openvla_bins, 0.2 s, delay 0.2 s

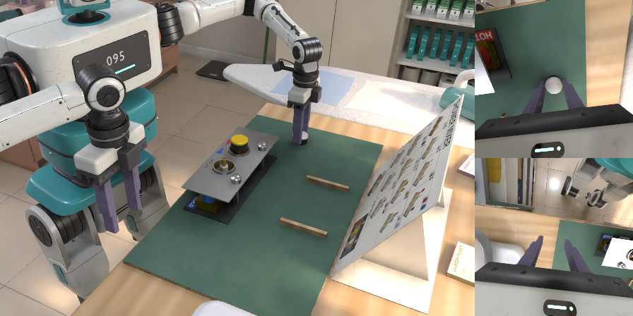R -210 104 877, -1 82 57, 44 -51 74, 56. L 181 -65 1370, 0 82 58, 44 -52 73, 43. Base. Camera 762, 0 -82 -57

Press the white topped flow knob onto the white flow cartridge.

128 128 128 128 128 128 112 113 116 100 128 128 128 65 128 128 128
